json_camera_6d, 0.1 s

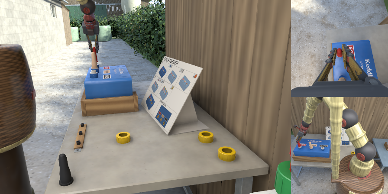R -321 -303 1480, -4 66 75, 99 -6 10, 20. Camera 1197, -4 -95 -29
{"arm": {"position": [-0.321, -0.303, 1.480], "rotation": [-0.112, -0.753, 0.649, 0.993, -0.058, 0.103], "gripper": 0.020}}

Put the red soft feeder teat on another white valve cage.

{"arm": {"position": [-0.321, -0.300, 1.480], "rotation": [-0.111, -0.754, 0.647, 0.993, -0.059, 0.103], "gripper": 0.017}}
